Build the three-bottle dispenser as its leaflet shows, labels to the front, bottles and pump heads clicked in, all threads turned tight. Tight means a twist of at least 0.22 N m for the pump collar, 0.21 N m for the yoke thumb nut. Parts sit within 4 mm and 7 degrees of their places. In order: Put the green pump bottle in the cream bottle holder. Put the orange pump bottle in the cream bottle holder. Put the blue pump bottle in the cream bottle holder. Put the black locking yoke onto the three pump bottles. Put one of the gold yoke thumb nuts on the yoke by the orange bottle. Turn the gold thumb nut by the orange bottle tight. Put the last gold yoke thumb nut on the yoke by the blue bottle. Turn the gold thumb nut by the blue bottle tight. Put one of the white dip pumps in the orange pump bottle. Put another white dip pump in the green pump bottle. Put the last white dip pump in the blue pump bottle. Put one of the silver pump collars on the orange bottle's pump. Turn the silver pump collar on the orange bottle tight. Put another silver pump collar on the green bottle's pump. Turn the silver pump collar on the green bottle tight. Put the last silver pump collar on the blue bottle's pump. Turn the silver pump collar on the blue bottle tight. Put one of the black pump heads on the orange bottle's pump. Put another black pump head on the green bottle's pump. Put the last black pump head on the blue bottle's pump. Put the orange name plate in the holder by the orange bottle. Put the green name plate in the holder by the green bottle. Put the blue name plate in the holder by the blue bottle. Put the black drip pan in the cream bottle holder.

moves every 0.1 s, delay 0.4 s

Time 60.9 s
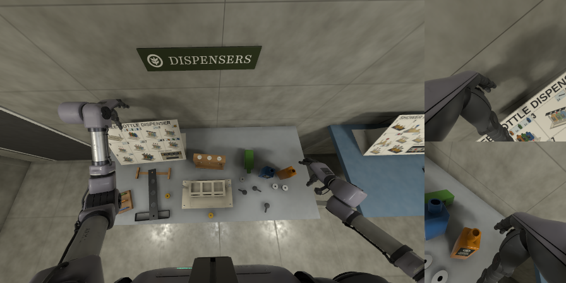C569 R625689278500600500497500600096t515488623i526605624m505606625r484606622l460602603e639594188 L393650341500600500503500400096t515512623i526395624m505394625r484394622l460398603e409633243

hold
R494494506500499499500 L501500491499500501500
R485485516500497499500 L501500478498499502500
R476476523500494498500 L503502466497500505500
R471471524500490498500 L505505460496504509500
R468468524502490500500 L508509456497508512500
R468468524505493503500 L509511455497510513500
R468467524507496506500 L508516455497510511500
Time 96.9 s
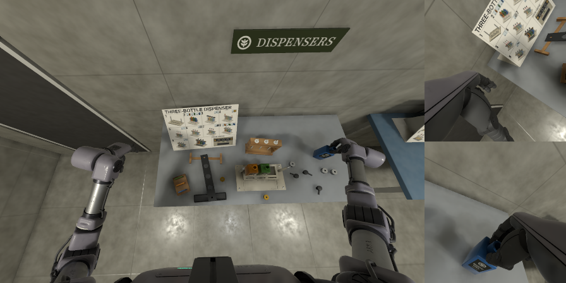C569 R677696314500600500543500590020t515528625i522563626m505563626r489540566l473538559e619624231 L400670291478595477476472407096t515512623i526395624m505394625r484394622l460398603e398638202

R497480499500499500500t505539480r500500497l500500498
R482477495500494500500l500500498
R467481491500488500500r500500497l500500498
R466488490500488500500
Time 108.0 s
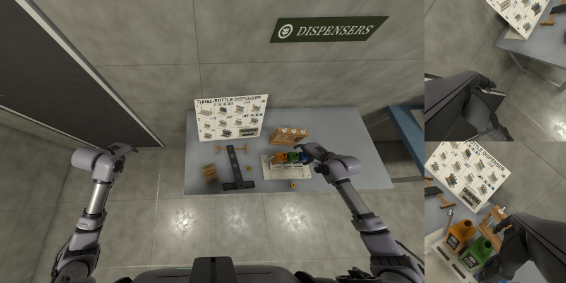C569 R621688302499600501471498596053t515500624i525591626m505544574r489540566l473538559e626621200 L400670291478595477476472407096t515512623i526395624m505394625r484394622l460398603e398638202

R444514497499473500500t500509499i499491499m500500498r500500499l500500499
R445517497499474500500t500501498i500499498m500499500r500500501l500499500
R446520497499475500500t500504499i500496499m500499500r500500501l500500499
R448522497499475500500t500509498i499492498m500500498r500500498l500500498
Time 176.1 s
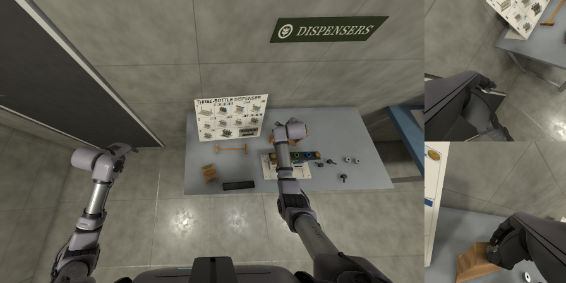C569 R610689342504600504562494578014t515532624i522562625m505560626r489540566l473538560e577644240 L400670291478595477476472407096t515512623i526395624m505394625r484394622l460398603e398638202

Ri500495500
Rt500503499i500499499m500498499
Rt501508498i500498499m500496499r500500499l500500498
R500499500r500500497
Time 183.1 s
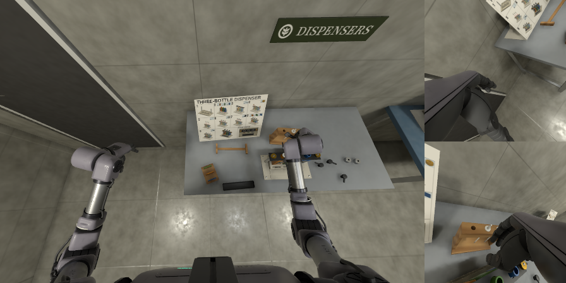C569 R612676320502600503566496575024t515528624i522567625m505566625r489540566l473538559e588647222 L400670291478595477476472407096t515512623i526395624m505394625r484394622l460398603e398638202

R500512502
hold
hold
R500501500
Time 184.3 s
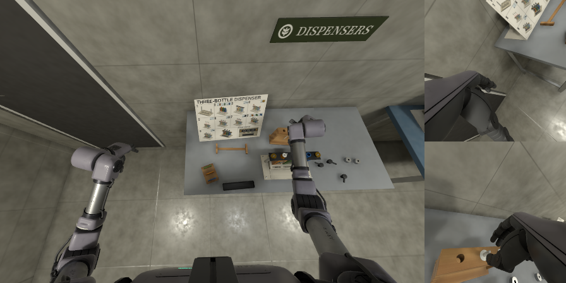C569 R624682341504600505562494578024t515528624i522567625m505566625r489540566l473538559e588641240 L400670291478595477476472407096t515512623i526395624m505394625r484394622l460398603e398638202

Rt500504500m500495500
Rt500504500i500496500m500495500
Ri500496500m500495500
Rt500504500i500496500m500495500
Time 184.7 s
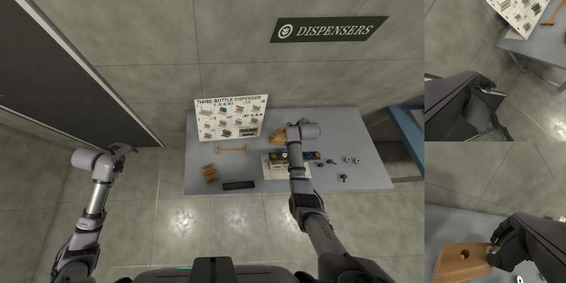C569 R624689341504600505562494578021t515530624i522566625m505565625r489540566l473538559e587642240 L400670291478595477476472407096t515512623i526395624m505394625r484394622l460398603e398638202

Rt500504500i500496500m500495500
Rt500502500i500496500m500495500
Rt500499500i500496500m500495500
Ri500496500m500499500
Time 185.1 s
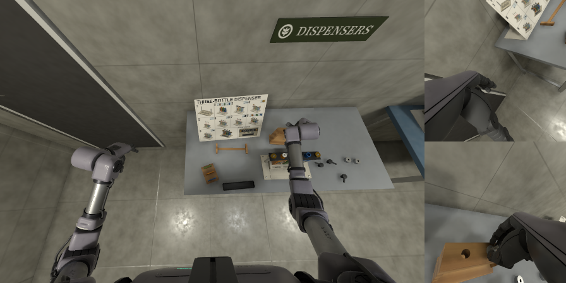C569 R624689341504600505562494578010t515535624i522561625m505558625r489540566l473538559e586642240 L400670291478595477476472407096t515512623i526395624m505394625r484394622l460398603e398638202

Ri500496500m500501499
Rt500502499i500498500m500499499
Rt501507498i500499499m500496498r500500499l500500499
R500499500r500500497l500500497
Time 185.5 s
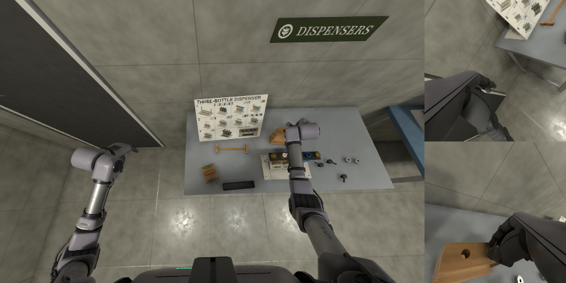C569 R624689341504600505562494578004t515535625i521556625m505553626r489540566l473538559e586642240 L400670291478595477476472407096t515512623i526395624m505394625r484394622l460398603e398638202

R500493500t501507498i500498499m500496499
R500487500t500507498i500497499m500496499r500500497
R500484500t500508498i500496499r500500497l500500498
R500481500m500496498l500500498
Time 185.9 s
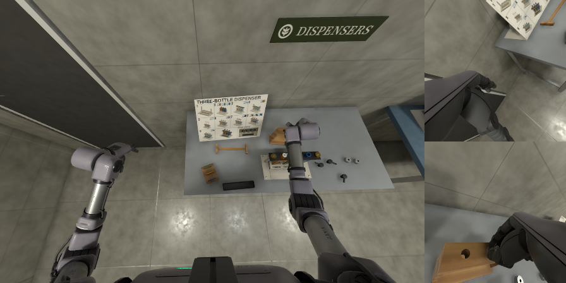C569 R624689341504600505562494578004t515535624i521553625m505553625r489540566l473538559e586642240 L400670291478595477476472407096t515512623i526395624m505394625r484394622l460398603e398638202

R500470500r500500497l500500498
R501459500r500501497l500500498
R501453501m500495498l500501498
R500451500t500509497i500496498r500501498l500501498
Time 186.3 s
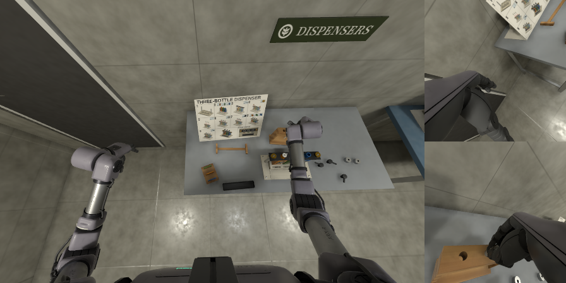C569 R624684341504600505562494578002t515536624i521554625m505552625r489540562l473538556e588641240 L400670291478595477476472407096t515512623i526395624m505394625r484394622l460398603e398638202

R500450500t500510497m500494497r500501498l500501498
R500451497t500511496i500496498
R498464478500501500500r500501499l500501499
R495481456500503500500r500501499
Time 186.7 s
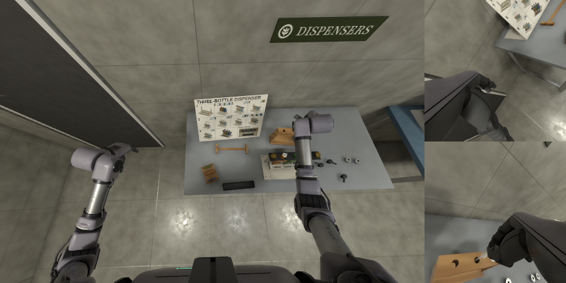C569 R624671341504600505562494578001t515537624i521554625m505552625r489540559l473538554e591639241 L400670291478595477476472407096t515512623i526395624m505394625r484394622l460398603e398638202

R494493442499504500500
R494497441499504501500
R495500443500504501500
R495505448500503501500
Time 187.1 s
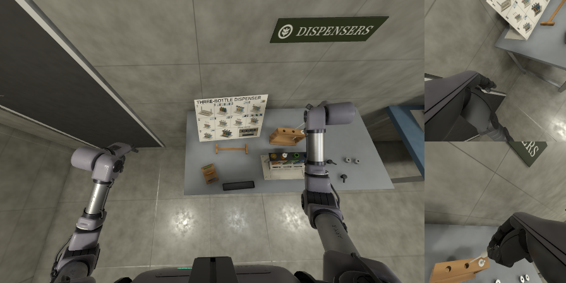C569 R624650340504600505562493578000t515537624i521553624m505551625r488542557l473539552e597636242 L400670291478595477476472407096t515512623i526395624m505394625r484394622l460398603e398638202

R496511466499502501500
R498515485
R499511496
hold
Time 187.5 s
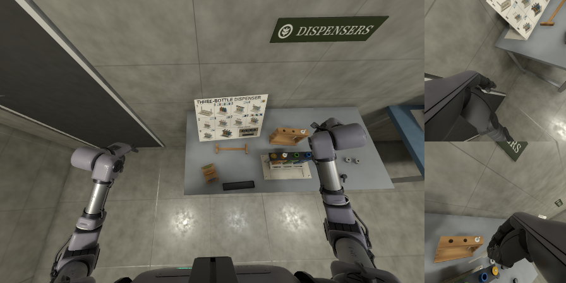C569 R621646313505600505567493574000t515537624i521553624m505551625r488542556l472540551e612634218 L400670291479595477476472407096t515512623i526395624m505394625r484394622l460398603e398637202

R501501500
hold
R500501500
R500505500498500500500
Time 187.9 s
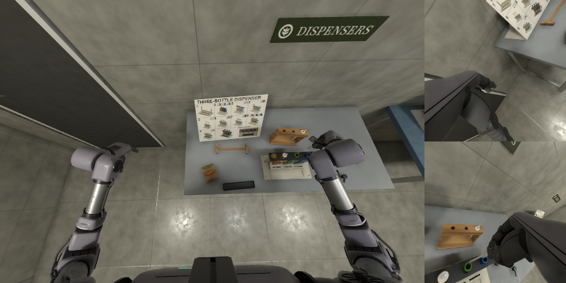C569 R620651304504600505568494573000t515537624i521553624m505551625r488542556l472540551e619629206 L400670291478595477476472407096t515512623i526395624m505394625r484394622l460398603e398638202

R500511501495500500500
R499519501
R499525501498500500500
R500535500
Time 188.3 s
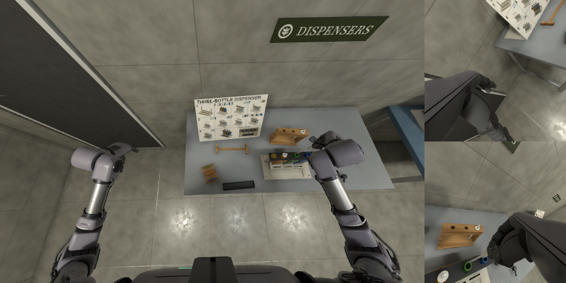C569 R620651304504600504568494573000t515537624i521553624m505551625r488542556l472540551e619629206 L400670291478595477476472407096t515512623i526395624m505394625r484394622l460398603e398638202

R499540500
R499540499
R500533500t500510497m500493496l500501499
R501524500500500500500
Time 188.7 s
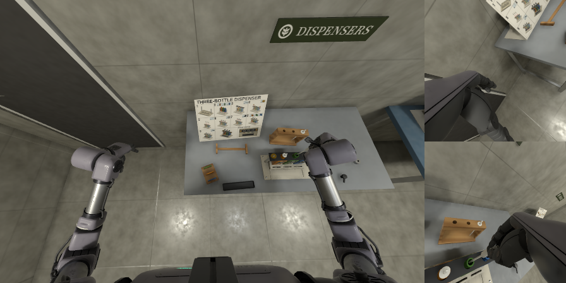C569 R620659304504600499569498573000t515537624i521553624m505551625r488542556l472540551e612636208 L400670291478595477476472407096t515512623i526395624m505394625r484394622l460398603e398638202

R500515500
R500510500
R500510500t499509497i500498499m500495497
R500512500t499507498i500498500m500495498
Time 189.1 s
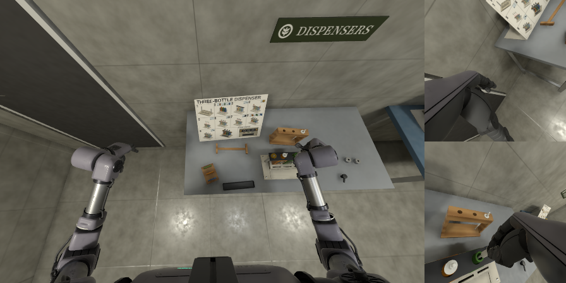C569 R620675304504600499569498573000t515537624i521553624m505551625r488542556l472540551e602642205 L400670291478595477476472407096t515512623i526395624m505394625r484394622l460398603e398638202

R500514500l500500501
R500514500
R500513500
R500508500
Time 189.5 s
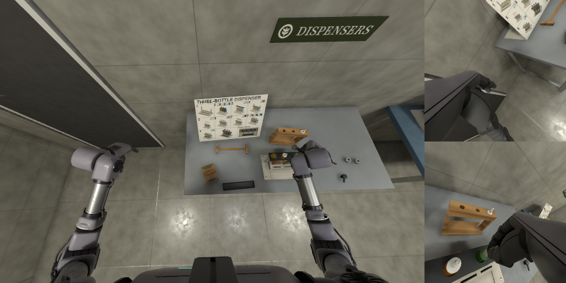C569 R620680304504600499568499573000t515537624i521553624m505551625r488542556l472540550e599643205 L400670291478595477476472407096t515512623i526395624m505394625r484394622l460398603e398638202

hold
hold
Rt500505498i500499499m500496497
Rt500502500m500499500
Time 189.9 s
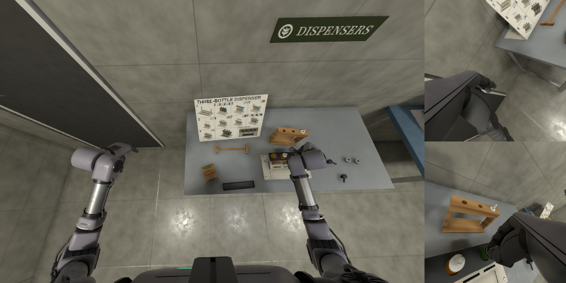C569 R620686304504600499568499573001t515536624i521553625m505551625r488542556l472540551e597645204 L400670291478595477476472407096t515512623i526395624m505394625r484394622l460398603e398638202

Rt500499500i500501500m500501500
hold
Rt500499500m500501500
Ri500501500m500501500
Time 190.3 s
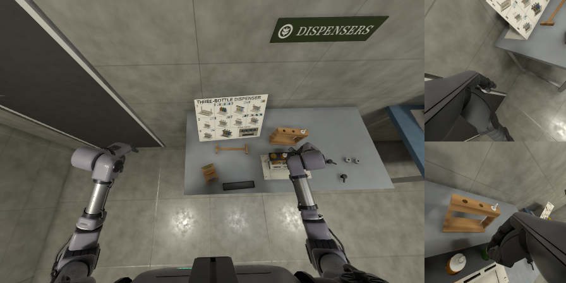C569 R620687304504600499568498573001t515536624i521553625m505551625r488542556l472541551e596645204 L400670291478595477476472407096t515512623i526395624m505394625r484394622l460398603e398638202

Rt500497500i500504500m500503500
Rt500494499i501508500m500509499r500499503l500499502
Rt500495500m500509500r500498506l500499504
Rt500498500m500506500r500497507l500499504
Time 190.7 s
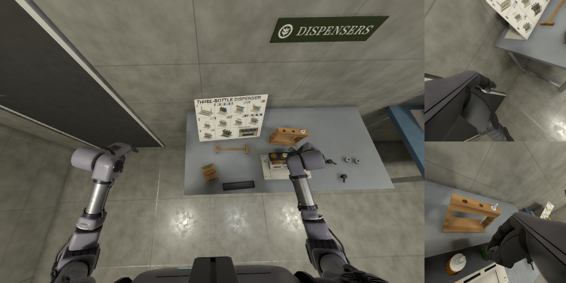C569 R620687304504600499568498573004t515535625i521554625m505553625r488542556l472541551e596645204 L400670291478595477476472407096t515512623i526395624m505394625r484394622l460398603e398638202

R500499500t500501500r500499506l500499504
R500491500r500500504l500499504
R501481501t500499500i500502500m500502500r500500503l500499503
R504477508500499500500t500497500i500504500m500504500l500499502
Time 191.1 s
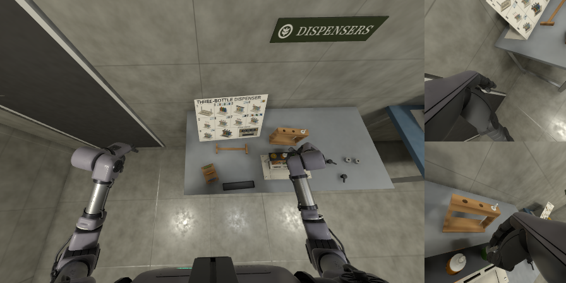C569 R620687304504600499568498573016t515530624i522561625m505560625r488541559l472540553e596645204 L400670291478595477476472407096t515512623i526395624m505394625r484394622l460398603e398638202

R509477518501499500500r500500501
R516484532501498500500
R522491544502497500500
R524496550503496500500
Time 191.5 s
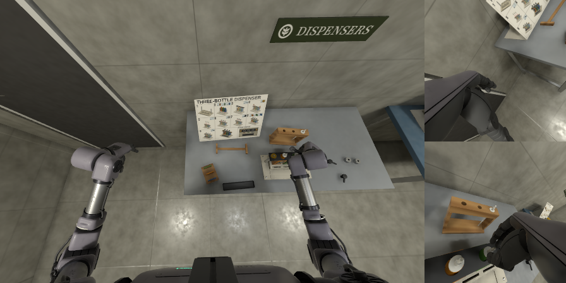C569 R620683304504600499568498573017t515530624i522563625m505563625r489540565l473538558e598644205 L400670291478595477476472407096t515512623i526395624m505394625r484394622l460398603e398638202

R525498550503496500500
R523501547502497499500
R520505542502497499500
R513511528
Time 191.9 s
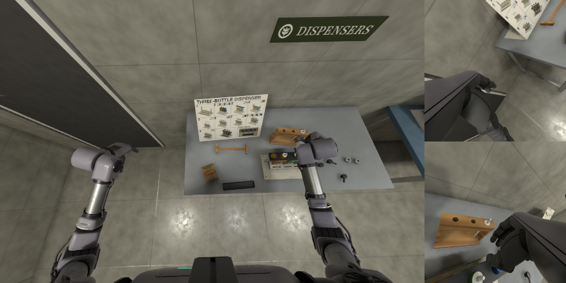C569 R626676316503600500566497575024t515528624i522566625m505566625r489540566l473538559e601642217 L400670291478595477476472407096t515512623i526395624m505394625r484394622l460398603e398638202

R506515512
R501512501
hold
R500500500501500500500
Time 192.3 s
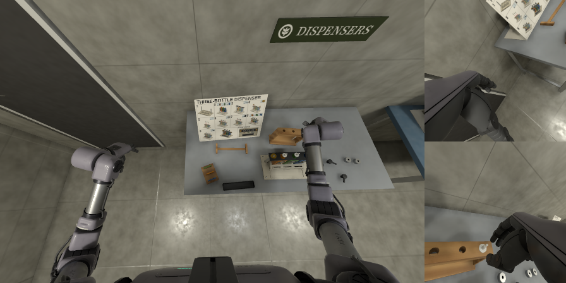C569 R636677337503600503562495578024t515528624i522566625m505566625r489540566l473538559e599638237 L400670291478595477476472407096t515512623i526395624m505394625r484394622l460398603e398638202

hold
R500502500
R500509501
R500516501
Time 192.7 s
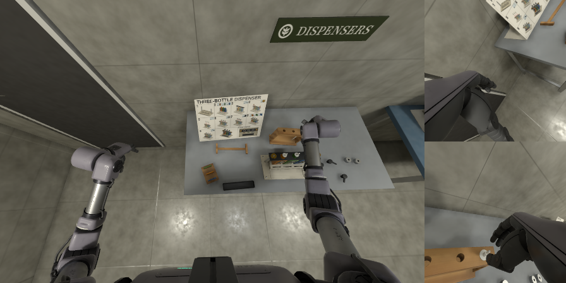C569 R638681340504600504562495578024t515528624i522566625m505566625r489540566l473538559e597637240 L400670291478595477476472407096t515512623i526395624m505394625r484394622l460398603e398638202

R500518500
R500516500t500502500m500498500
R500509501t500505500i500496500m500495500
hold
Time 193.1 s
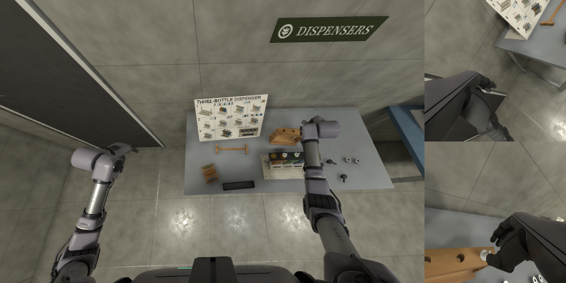C569 R638682340503600505562494578024t515528624i522566625m505566625r489540566l473538559e597637240 L400670291478595477476472407096t515512623i526395624m505394625r484394622l460398603e398638202

Rt500504500i500496500m500495500
Rt500504500i500496500m500495500
Ri500496500m500495500
Rt500504500i500496500m500495500
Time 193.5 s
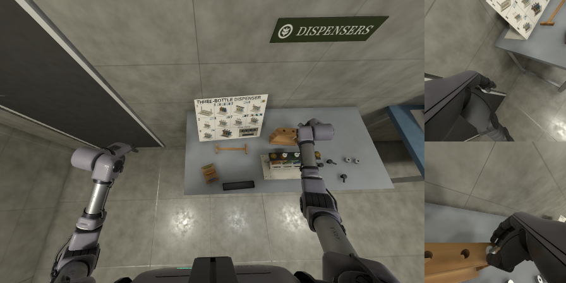C569 R638688340503600504562494578022t515528624i522566625m505565625r489540566l473538559e595638241 L400670291478595477476472407096t515512623i526395624m505394625r484394622l460398603e398638202

Rt500502500i500496500m500495500
Rt500499500i500496500m500495500
Ri500496500m500495500
Ri500495500m500499500
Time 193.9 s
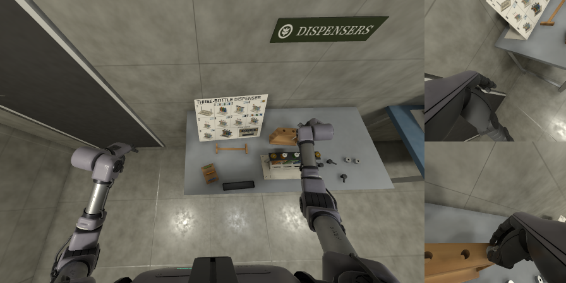C569 R638688340503600505562494578011t515534624i522561625m505559625r489540566l473538559e595638241 L400670291478595477476472407096t515512623i526395624m505394625r484394622l460398603e398638202

Ri500495500
Rt500504499i500500499m500498499
Rt501508498i500499499m500495498r500500498l500500498
R500499500t501507498i500500499r500500497
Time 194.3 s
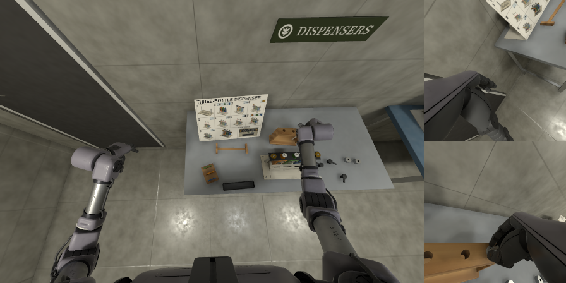C569 R638688340503600505562494578005t515534624i521556625m505553626r489540566l473538559e595638241 L400670291478595477476472407096t515512623i526395624m505394625r484394622l460398603e398638202

R500494500t501506498i500498499r500500497l500500497
R500487500t500507498i500497499m500496498r500500497
R500482500r500500497l500500498
R500477500r500500497l500500498
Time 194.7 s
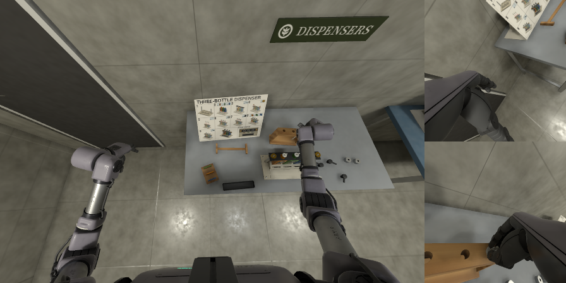C569 R638688340503600505562494578003t515535624i521553625m505552626r489540566l473538559e595638241 L400670291478595477476472407096t515512623i526395624m505394625r484394622l460398603e398638202

R501466500r500500497l500500498
R501455500
R500450500m500495498r500501498l500501498
R499448499t499508498i500497499r500501498
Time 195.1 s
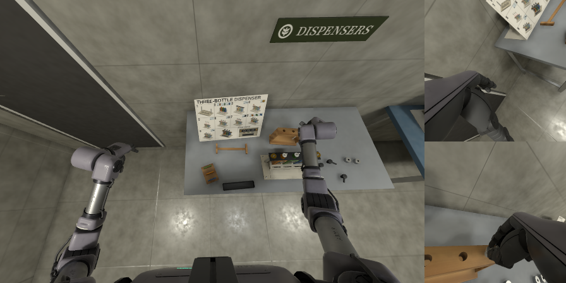C569 R638684340503600505562494578001t516536624i521553625m505551625r489540562l473538556e596637240 L400670291478595477476472407096t515512623i526395624m505394625r484394622l460398603e398638202

R498450495500501500500t500509497i500496498m500494497l500501498
R496456487500503500500t500510497r500501498
R490474468499506500500i500495498m500493496l500501499
R484494450499509501500i500496499r500501499
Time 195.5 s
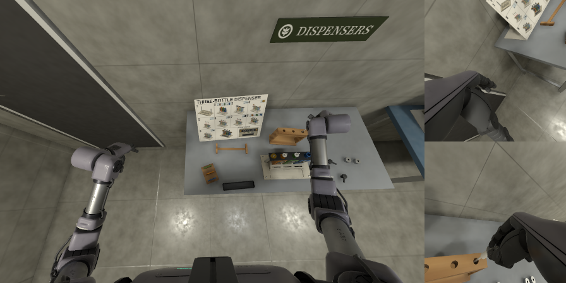C569 R638666340504600505562494578001t516536624i521553625m505551626r489540558l473538553e601635240 L400670291478595477476472407096t515512623i526395624m505394625r484394622l460398603e398638202

R481504441500511501500
R481506441500512500500
R481506443499511500500
R482506446499510501500
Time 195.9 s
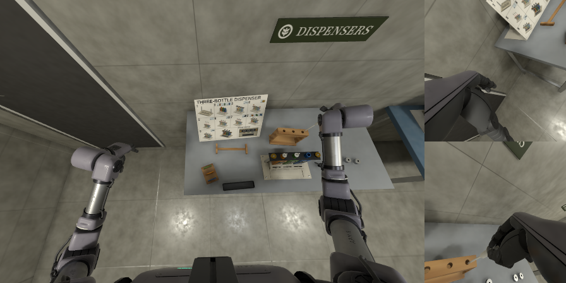C569 R636649336504600505564493576000t515536624i521553624m505551626r488542556l473539552e608632236 L400670291478595477476472407096t515512623i526395624m505394625r484394622l460398603e398638202

R486505457499508501500
R491504471499506501500
R495502486
hold
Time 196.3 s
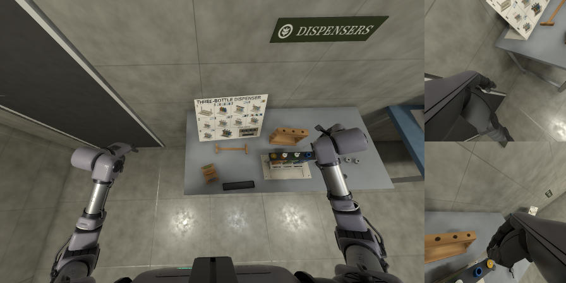C569 R627650309505600505577493564000t515536624i521552625m505551625r488542556l472540551e616631213 L400670291479595477476472407096t515512623i526395624m505394625r484394622l460398603e398638202

hold
hold
B500499501
B496493506
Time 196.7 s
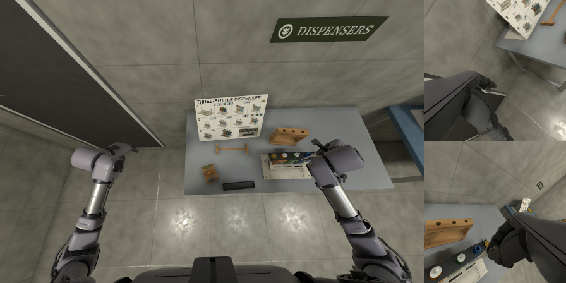C569 R623651295505600504582494557000t515536624i521552625m505551625r488542556l472540551e621626202 L400670291478595477476472407096t515512623i526395624m505394625r484394622l460398603e398638202

B490480517
B483466529
B479455538
B476449542
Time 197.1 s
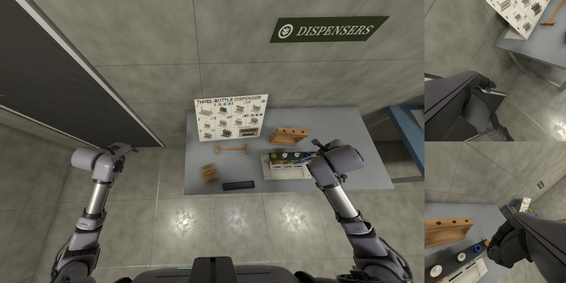C569 R623651295505600503582494557000t515536624i521552625m505551625r488542556l472540551e621626202 L400670291478595477476472407096t515512623i526395624m505394625r484394622l460398603e398638202

B476448543
Rt499510497r500501500 B477451541
B481460534
B487472524
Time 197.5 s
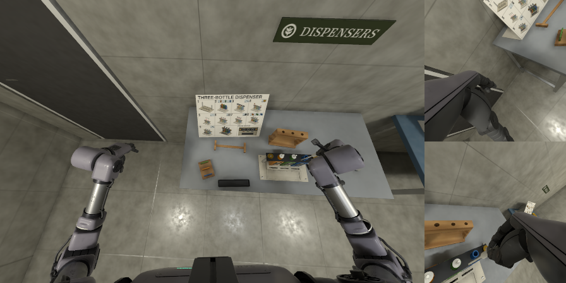C569 R623651295505600503582494557000t515536624i521552625m505551625r488542556l472540551e619627202 L400670291479595477476472407096t515512623i526395624m505394625r484394622l460398603e396637205

B493486513
hold
hold
hold
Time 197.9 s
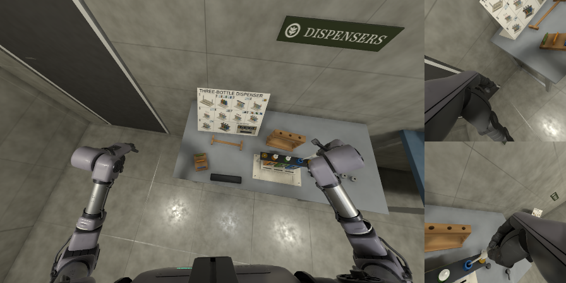C569 R623651295505600503582494557000t515536624i521552625m505551625r488543556l472540551e621626202 L400670291479595477476472407096t515512623i526395624m505394625r484394622l460398603e398637202

hold
hold
R500505500499500500500
R500512499498500500500
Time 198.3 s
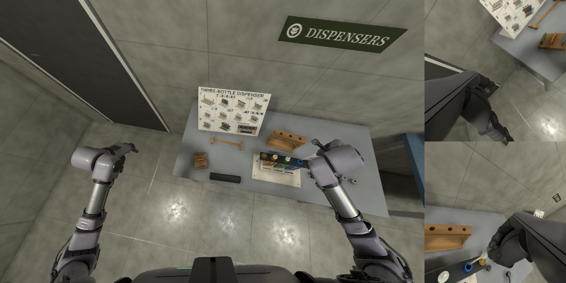C569 R623651295505600503582494557000t515536624i521552625m505551625r488543556l472540551e622626202 L400670291478595477476472407096t515512623i526395624m505394625r484394622l460398603e398638202

R500519499
R500524499
R500533499
R500540500
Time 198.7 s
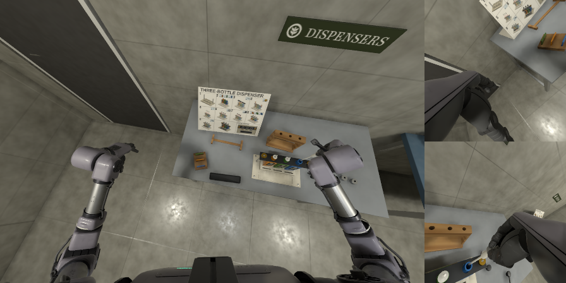C569 R623653295505600502582495557000t515536624i521552625m505551625r488543556l472540551e621627202 L400670291478595477476472407096t515512623i526395624m505394625r484394622l460398603e398638202

R500539500
R500534500
R500524500
R500515500
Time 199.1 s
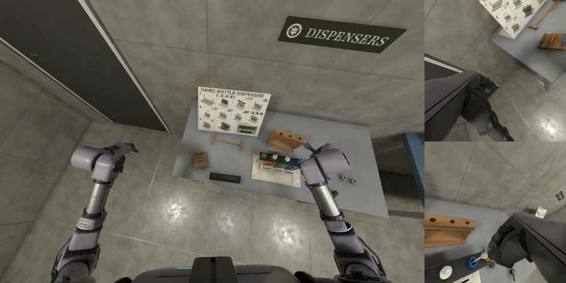C569 R623663295505600501582495557000t515536624i521552625m505551625r488543556l472540551e612635200 L400670291478595477476472407096t515512623i526395624m505394625r484394622l460398603e398638202

R500510500
R500510500
R500512500
R500514500
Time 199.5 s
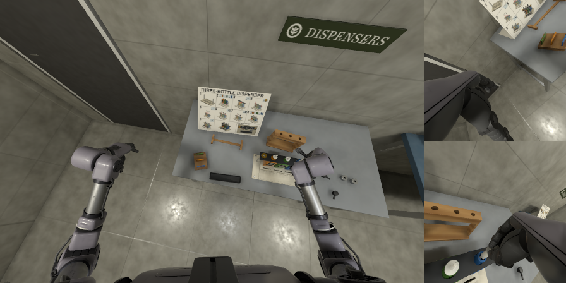C569 R623677295505600501582495557000t515536624i521552625m505551625r488543556l472540551e603641198 L400670291478595477476472407096t515512623i526395624m505394625r484394622l460398603e398638202

R500514500
R500513500
R500508500
hold
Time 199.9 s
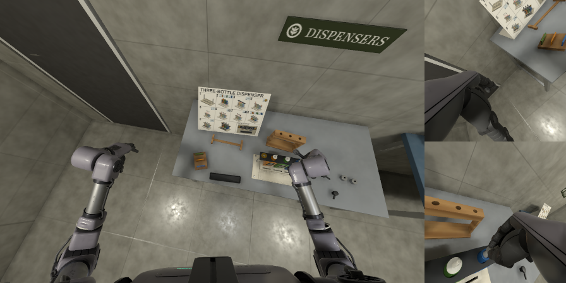C569 R623683295505600502582495557000t515536624i521552625m505551625r488543556l472540551e600642197 L400670291478595477476472407096t515512623i526395624m505394625r484394622l460398603e398638202

hold
hold
R500500499499500500500t500508497i500498499m500495497
Rt500503499i500499500m500498499
